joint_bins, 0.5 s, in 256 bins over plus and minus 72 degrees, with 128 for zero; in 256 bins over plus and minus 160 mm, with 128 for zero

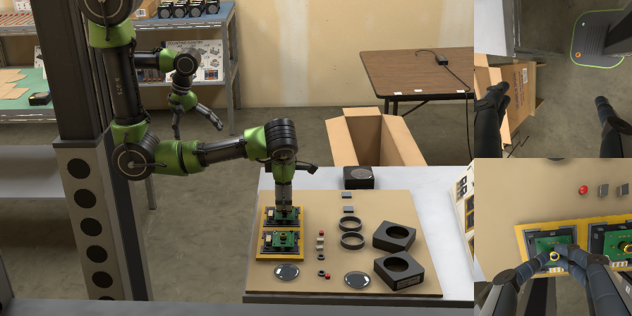R joints 0 -6 108 40 -99 98, 423 -148 988, 0 0 -100, 0 -100 0, 6, tips 0 -13 144, 12 11 146, -12 11 146. L joints 0 -57 145 0 -108 0, 137 220 1030, 34 0 -94, -94 0 -34, 126, tips 0 75 145, 12 -74 147, -12 -74 147. Torso joints 811. Base. Camera 489 -1396 1762, -13 88 -45, 99 11 -6

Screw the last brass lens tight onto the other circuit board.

114 116 139 79 177 225 0 128 129 127 128 128 128 128 127 128 128 128 128 128 128 128 255 128 128 128 128 128 128 128 128 128 128 128 128 128
